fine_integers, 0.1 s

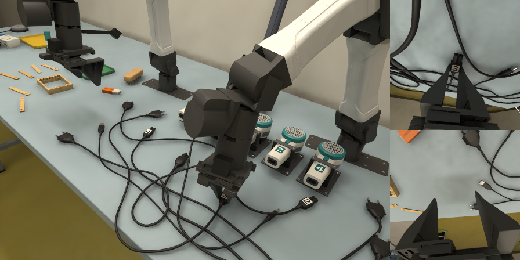R 331 -362 959, 8 0 -100, 1 100 0, 75. L 397 119 864, 29 4 -96, -12 99 0, 19. Camera 755 257 1269, -71 -44 -55, -56 83 6
33086,-36232,95916,91,30643,-31,7500,39652,11905,86408,-1764,28407,259,1878

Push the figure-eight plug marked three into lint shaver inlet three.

33083,-36210,95922,99,30652,-26,7500,39567,11952,86925,-1756,28501,345,878
